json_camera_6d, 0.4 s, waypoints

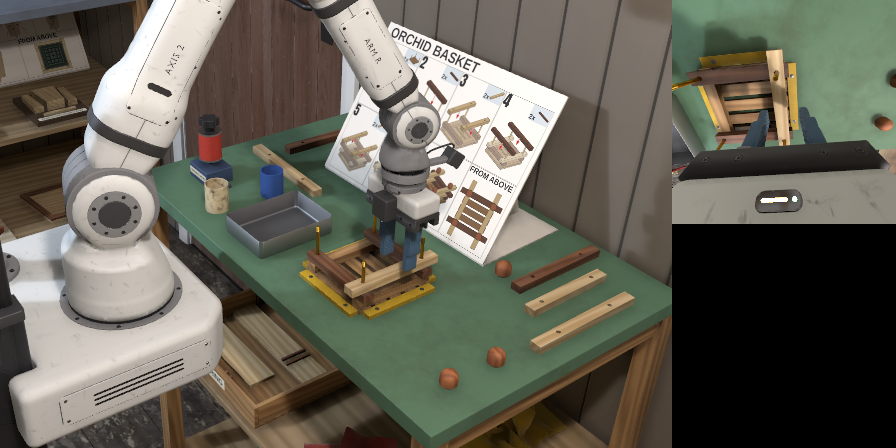R 94 45 1358, -3 85 52, 60 44 -67, 42. Base. Camera 828, 3 -85 -53
{"arm": {"position": [0.094, 0.045, 1.358], "rotation": [0.802, -0.289, 0.522, 0.596, 0.437, -0.673], "gripper": 0.042}, "base": [0.000, 0.000, 0.000]}

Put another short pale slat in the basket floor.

{"arm": {"position": [0.213, 0.033, 1.325], "rotation": [0.797, -0.292, 0.528, 0.603, 0.436, -0.668], "gripper": 0.045}, "base": [0.000, 0.000, 0.000]}
